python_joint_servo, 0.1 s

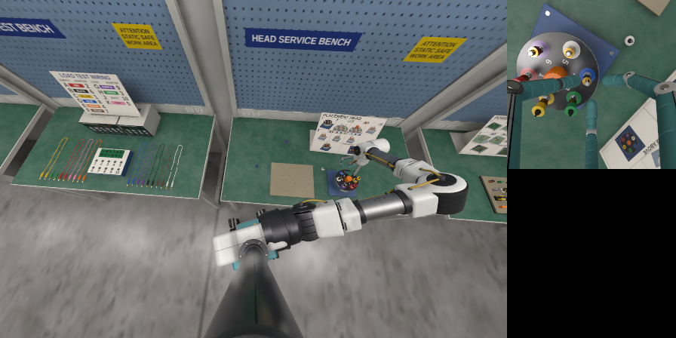R joints 19 114 -61 107 105 -46 14, 251 -700 166, 1 -1 -100, 94 -33 2, 33, tips 0 -23 199, 20 12 200, -20 12 199. Torso joints 481. Base. Camera 27 -28 1180, 35 -9 -93, -26 -96 -1
arm.servo_j([0.337, 1.987, -1.071, 1.861, 1.825, -0.800, 0.237])
arm.gripper.move(0.033)
arm.move_thumb(0.000, -0.023, 0.199)
arm.move_index(0.020, 0.012, 0.200)
arm.move_middle(-0.020, 0.012, 0.199)
torso.move(0.481)
base.move(0.000, 0.000, 0.000)

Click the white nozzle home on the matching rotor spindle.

arm.servo_j([0.281, 1.856, -0.972, 1.876, 1.660, -0.835, 0.392])
